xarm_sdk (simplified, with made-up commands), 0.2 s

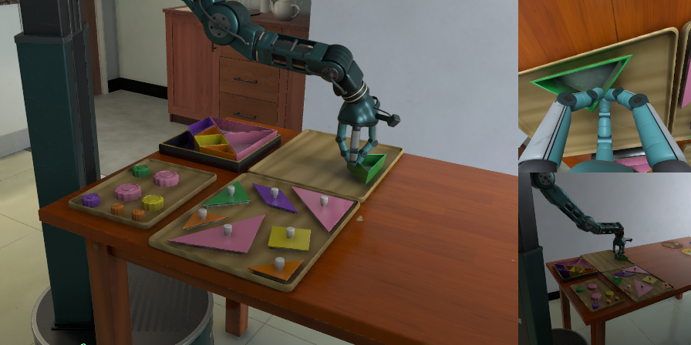R 598 -189 48, 0 0 -100, -97 -23 0, 0, tips 0 -10 152, 6 3 151, -6 3 151. Base. Camera 285 -1364 530, 7 91 -40, 100 -6 4
arm.set_servo_cartesian([598.3, -188.5, 48.5, -179.9, 0.0, -76.5])
arm.set_gripper_position(0)
arm.move_thumb(0.0, -10.4, 152.0)
arm.move_index(5.7, 3.3, 150.9)
arm.move_middle(-5.7, 3.3, 151.3)
base.move(0.0, 0.0, 0.0)

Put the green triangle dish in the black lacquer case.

arm.set_servo_cartesian([598.3, -188.5, 71.2, -179.9, 0.0, -76.6])
arm.set_gripper_position(115)
arm.move_thumb(0.0, 11.5, 138.5)
arm.move_index(-19.0, -10.8, 130.9)
arm.move_middle(19.1, -11.3, 130.5)
base.move(0.1, 0.0, 0.0)
